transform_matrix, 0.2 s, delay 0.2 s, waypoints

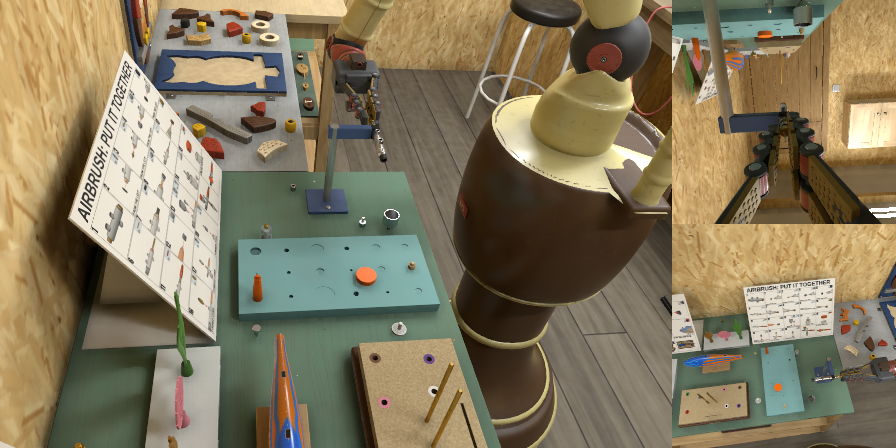R 439 -15 170, -6 100 0, -100 -6 1, 8. Base. Camera 634 854 713, -13 -72 -68, -99 9 10
matrix: -0.006 -0.998 -0.061 0.439 -0.004 -0.061 0.998 -0.015 -1.000 0.006 -0.003 0.170; gripper: 0.008
base: 0.000 0.000 0.000

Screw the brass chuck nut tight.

matrix: -0.008 -0.998 -0.061 0.439 -0.006 -0.060 0.998 -0.014 -1.000 0.008 -0.005 0.169; gripper: 0.005
base: 0.000 -0.001 0.000
